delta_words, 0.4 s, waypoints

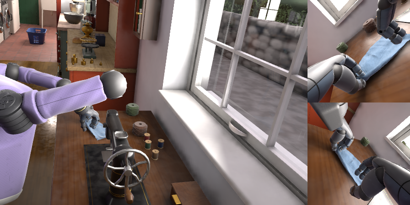R -225 612 1126, 0 100 1, 64 -1 77, 29, tips 16 18 106, 26 63 107, 7 63 107. L -268 642 1260, 1 100 0, -88 1 -47, 0, tips 17 -28 105, 26 -41 106, 7 -41 106. Camera 664, 5 38 93, 99 -12 0

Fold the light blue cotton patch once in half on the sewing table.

R right 5 down 1 away 3 cw 1 open 14t500489500i500511500m500511500 L right 0 open 1t500499500i500500500m500500500
